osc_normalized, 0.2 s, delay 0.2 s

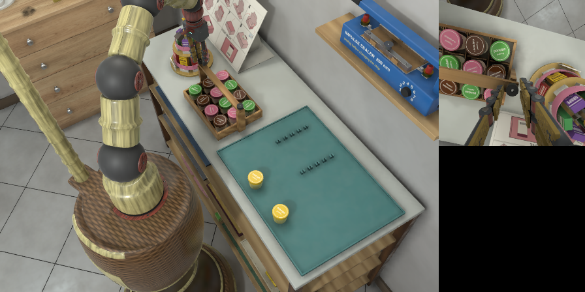R 651 255 982, 0 0 -100, 13 99 0, 31. Base. Camera -272 -652 2199, 42 40 -82, 60 -80 -8

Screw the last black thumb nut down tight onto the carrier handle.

[-0.001, 0.002, -0.001, 0.001, 0.002, 0.668, 0.52, 0.000, 0.000, 0.000]
